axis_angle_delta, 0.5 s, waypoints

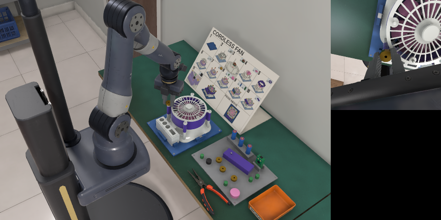R 361 90 124, 0 0 -100, 51 -86 0, 22. Base. Camera -215 -755 1128, 38 58 -72, 84 -55 1

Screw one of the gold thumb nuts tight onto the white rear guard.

position: 0.0 0.0 0.0; rotation: 0.00 0.00 1.00 12.0; gripper: 3.7
base: 0.0 0.0 0.0
